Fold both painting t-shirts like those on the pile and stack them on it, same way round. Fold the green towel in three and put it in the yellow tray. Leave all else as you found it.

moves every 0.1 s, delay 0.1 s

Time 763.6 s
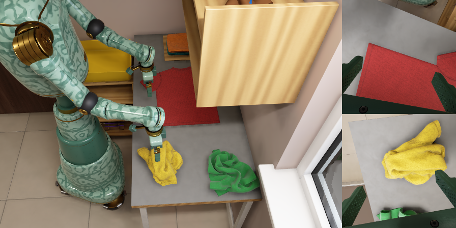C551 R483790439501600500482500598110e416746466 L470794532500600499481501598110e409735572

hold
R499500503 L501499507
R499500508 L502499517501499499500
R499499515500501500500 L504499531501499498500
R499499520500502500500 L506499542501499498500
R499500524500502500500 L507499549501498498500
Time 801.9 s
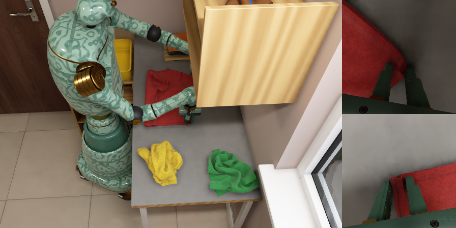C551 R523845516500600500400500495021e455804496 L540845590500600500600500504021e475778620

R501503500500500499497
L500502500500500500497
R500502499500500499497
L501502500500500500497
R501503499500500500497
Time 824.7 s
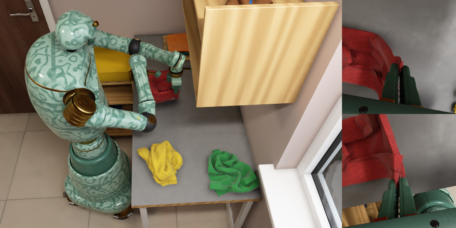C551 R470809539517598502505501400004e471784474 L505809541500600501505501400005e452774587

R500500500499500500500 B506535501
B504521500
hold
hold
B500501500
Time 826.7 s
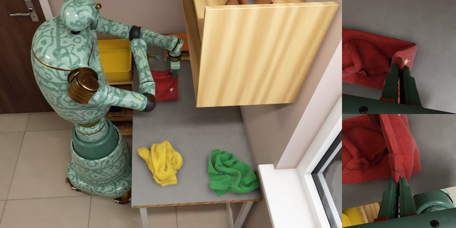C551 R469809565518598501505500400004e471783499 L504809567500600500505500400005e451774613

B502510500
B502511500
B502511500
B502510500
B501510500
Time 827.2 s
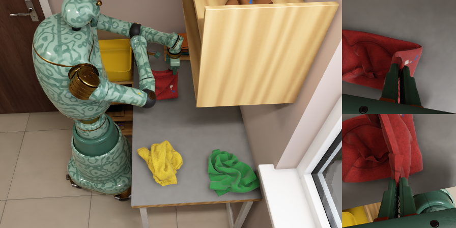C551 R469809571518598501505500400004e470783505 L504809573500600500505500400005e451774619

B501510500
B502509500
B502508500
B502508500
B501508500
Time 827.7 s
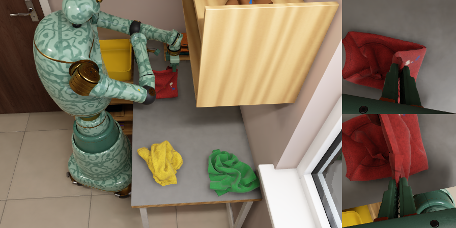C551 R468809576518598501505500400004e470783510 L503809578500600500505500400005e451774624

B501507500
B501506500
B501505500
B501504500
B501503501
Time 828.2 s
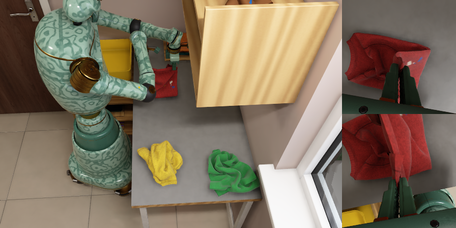C551 R468809580517598501505500400004e470783514 L503809581500600500505500400005e451774627

B500502500
B500502500
hold
hold
hold
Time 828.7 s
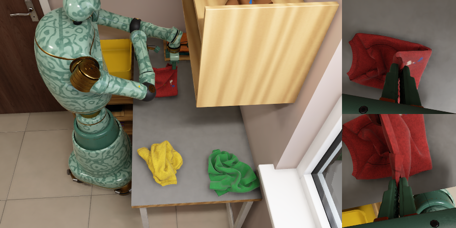C551 R468809581518598501505500400004e470783515 L503809583500600500505500400005e450774629

hold
hold
hold
hold
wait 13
Re503497499
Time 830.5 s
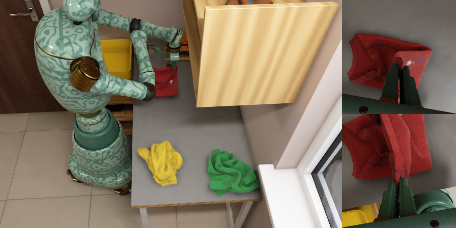C551 R468809581518598501505500400004e470783515 L503809583500600500505500400005e450774629

Re506493498
Re507492498
R500500503 L500501503499500500500
R500502506 L499502507497500500500
R500505511 L499505512494500500500
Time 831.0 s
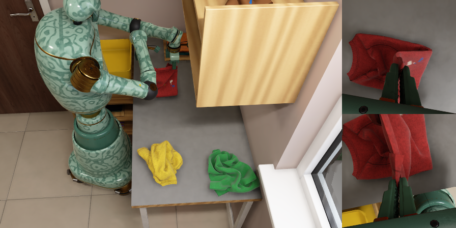C551 R468809582517598501505500400004e472781515 L503809584500600499505499400005e450774629

R500507515 L499507515492500499500
R499508516 L499509516492500499500
R499509516 L499510515492500500500
R499511516 L499512515493500500500
R499512516 L499513516496500500500
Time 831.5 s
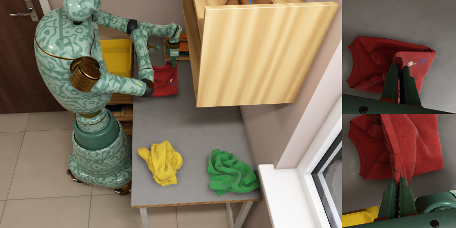C551 R468814590517599500505499400004e468783521 L503814592501599485505485401005e444780635

R499513515 L498514515
R499515514 L498515514
R499516513 L499516513
R498516512 L499516511
R498517510 L499517510
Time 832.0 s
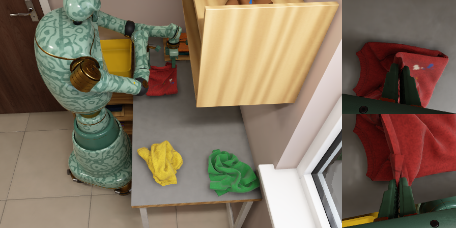C551 R468822598517599500505499400004e460788528 L503822599500599483505483402005e439785639

R499518509 L499517510e491510498
R499518508 L499519509
R499518507 L499519507
R499519507e488506504 L499519506500500499500
R499519506e490505503 L499519506
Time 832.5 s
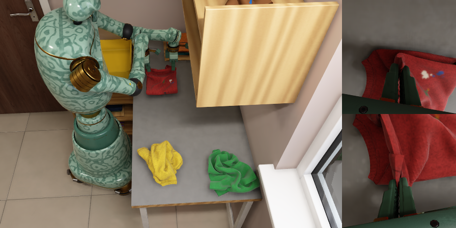C551 R468832602517599500505500400004e452792531 L502832604501599483505483402005e435790638

R499516504e492504501 L499516505
R499512502e495503500 L500512503
R499507501e498501499 L500506500
L499502500
hold
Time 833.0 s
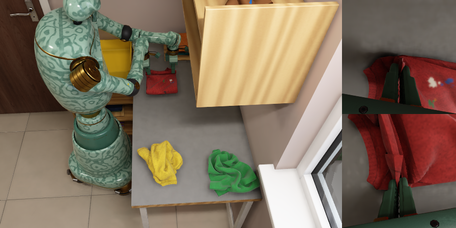C551 R467839604517598501505500400004e448794533 L502839606501599483505483402005e433792637

hold
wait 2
R500499501501500500520 L500499501500500500519
R500499503503500500500e502500498 L500499503
R500499505504500500500e502500497 L500499506
R499499507505500500500e501501498 L499499507
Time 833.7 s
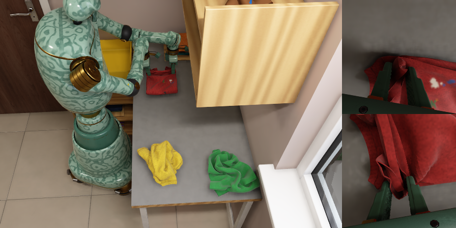C551 R468839605517598503505502400024e448794532 L502839606501599483505483402024e433792638

R499499507505500501500 L499499507
R499499507505500500500 L499498507
R499498507504500500500 L499498507
R499497507504500500500e501500500 L499498507
R499498505503500500500 L499498506
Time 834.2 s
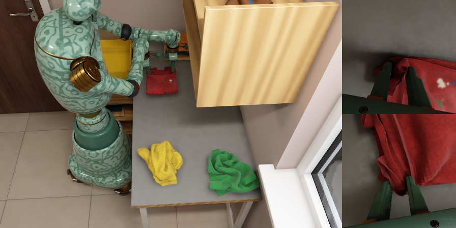C551 R467838608517598511505510401024e448795532 L502838610501599483505483402024e432791640

R499499503502500500500 L500498504
R499499502
R499499501501500500500
R500499500
hold
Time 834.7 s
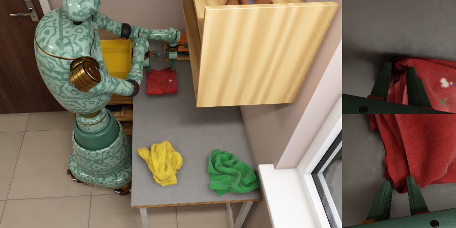C551 R467838610517598514505514401024e448795532 L502838612501599483505483402024e432791641

hold
hold
R500493499500500500516 L500493499500500500516
R500486498 L500485498
R500479494e501500498 L500478494501500500500
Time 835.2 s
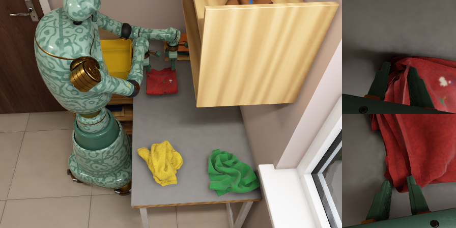C551 R467836610517597515505514401039e448795532 L502836612501599483505483402040e432791641

R500476489500500499500e499503495 L500476488503500500500
R500479481500500497500e499507489 L501478480505500500500
R501485475500500496500e504508482 L501484475507500500500
R502491472500501497500 L502490472507500500500
R502494471499501497500 L502494471507500499500
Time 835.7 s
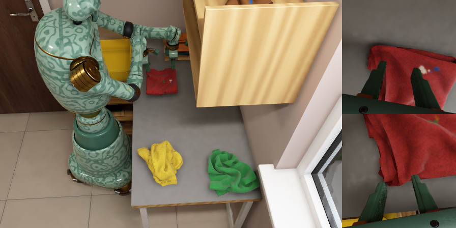C551 R468826601521597516505515401040e449797526 L502826603502600491505491401040e437787639

R502497470498500496500 L501497470507500498500
R501500470498500496500 L501499470506500497500
R501501470498501496500 L501500470505500497500
R501502469497501496500 L501501470505500497500
R502502469497501497500e510499474 L502502470506500497500
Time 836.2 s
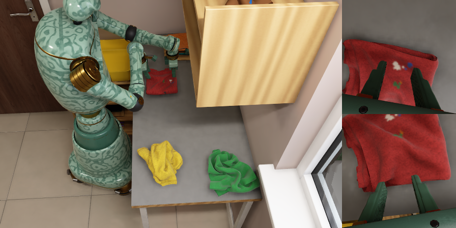C551 R468825585528595513505512401040e454800513 L503825587506600502505502400040e442786629

R502504469498500497500e509499472 L502503470505500496500
R502507470498500498500e502503472 L502506471503500497500
R501510473e496506473 L501509473
R501510479 L501509478
R501510484 L500509485
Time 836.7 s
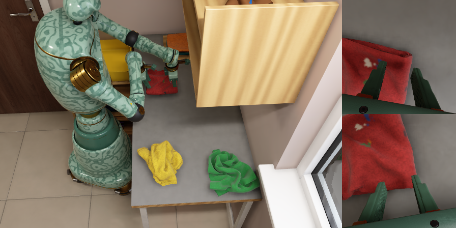C551 R469828570532594510505509401040e456801498 L504829571510599509505508400040e445785616

R501505492500500499500 L500505493
R500502498
hold
hold
R500502500 L499502501501500500500
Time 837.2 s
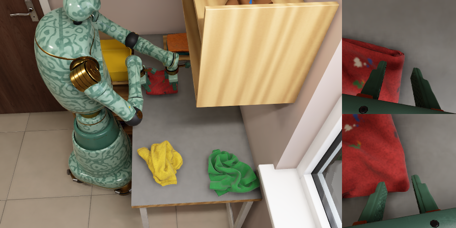C551 R469831567532594510505509401040e453803493 L504830569510599509505508400040e446784612

R500505501 L498505502
R499508502 L498508504
R499510502 L498510505
R500511502 L498512504
R500512501 L498512503
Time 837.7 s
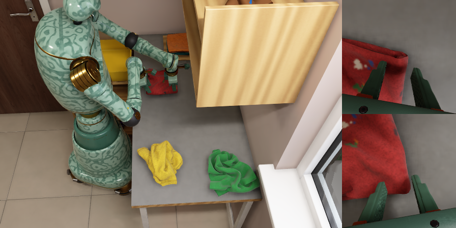C551 R470835568532594510505509401040e451804493 L504834570510599509505509401040e445786613

R500512501 L499512502
R499512500 L499512501
R499511500 L499512500
R499511500e495503499 L499512500
R500509500 L499510500
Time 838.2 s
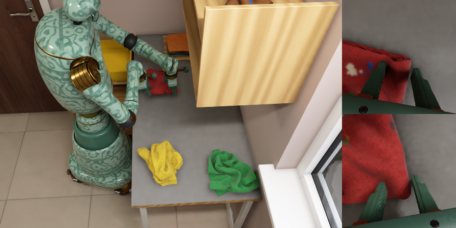C551 R470841568532594510505509401040e445807493 L503841571510599510505509401040e443787613

R500506500 L499507500
R499503500 L499503500
L500501500
hold
hold
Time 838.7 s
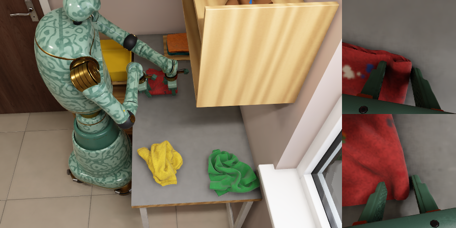C551 R470843568532594510505509401040e444808493 L503844571510599510505509401040e443788613

R500500500500500500497 L499500500499500500497
hold
R500500500500500500497 L500501500500500500497
L500501500
R500501499499500500497 L500500499500500500497
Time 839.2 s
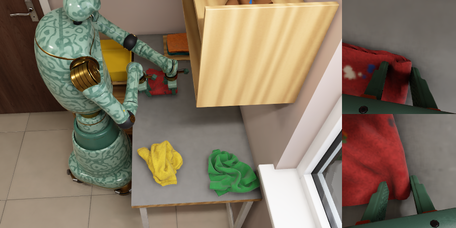C551 R470843568532594510505509401035e444808493 L503844571510599509505509401034e443788613

hold
R500500500500500500497 L499500500499500500497
hold
R500501499500500500497 L500501499500500500497
L500501499
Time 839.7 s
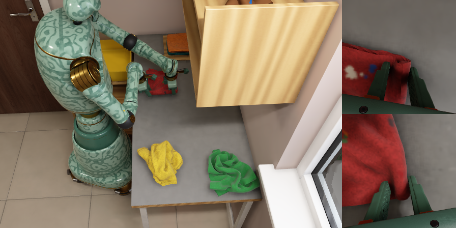C551 R470843568532594510505509401027e444808493 L503844571510599509505509401027e443788613

R500500499499500500497 L500500499500500500497
hold
R500501500500500500497 L500501499499500500497
hold
R500500499500500500497 L499501500500500500497
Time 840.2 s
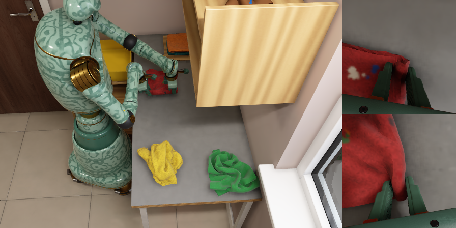C551 R469843568532594510505509401022e444808493 L503844571510599509505509401022e443788613

hold
R501501500499500500497 L500501499500500500497
R500501500
R500501499500500500497 L499501500499500500497
hold
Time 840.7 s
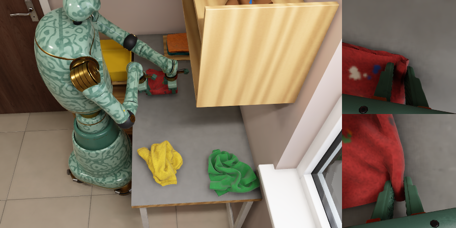C551 R469843568532594510505509401015e444808493 L503844571510599510505509401016e443788613

R500501500500500500497 L500501500500500500497
hold
R500501499499500500497 L500501501500500500497
hold
R501501500500500500497
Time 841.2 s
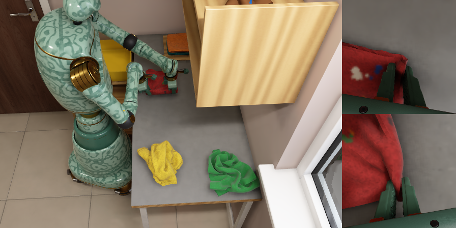C551 R469843568532594510505509401011e444808493 L503844571510599509505509400013e443788613

hold
R500501500
hold
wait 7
R500496501 L500497501500500500493
R500491502 L500491501500500500493
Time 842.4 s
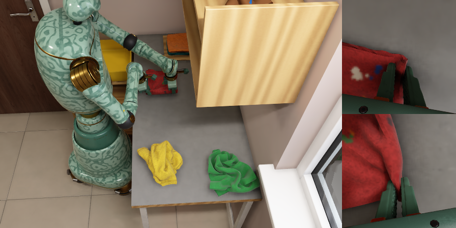C551 R469843568532594510505509401009e444808493 L503843571510599509505508400010e443788613

R501484504 L500484502
R501479505 L500478502
R500476506 L500475503
R500476507e521486511 L500476504
R500476508 L501475505
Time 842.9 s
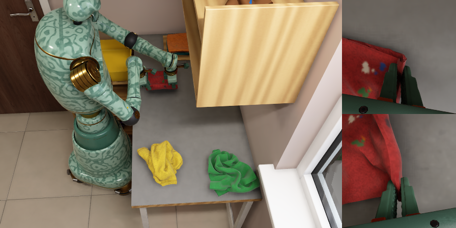C551 R470833570533594510505509401008e449805496 L503833572510599509505508400008e444787615

R500477508 L501476506e503496502
R500477507 L500477506
R500476507 L499477507
R501477506499499500500 L500477508500498500500
R501477504499498500500 L501477508500497500500
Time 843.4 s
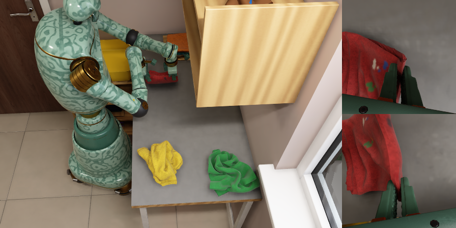C551 R470821574533594510506509401008e460797502 L503821576511599509505508400008e445784618

R502477503499496500500 L502477509500495499500e508485512
R503477503499494499500 L502477509500494499500e510480517
R503478503499493499500 L502478510499493499500e511477519
R504478502499493499500 L503478510499493499500e510476519
R505478501499493499500 L503478510499493499500
